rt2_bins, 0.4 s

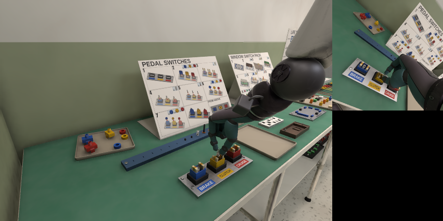R 362 -217 70, 5 -2 -100, 93 -37 5, 0, tips 15 35 124, 16 56 126, 6 44 68, -10 41 60, -21 40 54. Base. Camera 265 191 330, 50 -78 -36, -84 -54 0

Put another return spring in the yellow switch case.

0 128 129 122 128 128 128 255 128 128 128 128 128 128 128 128 128 128 128 127 128 128 128 128 128 128
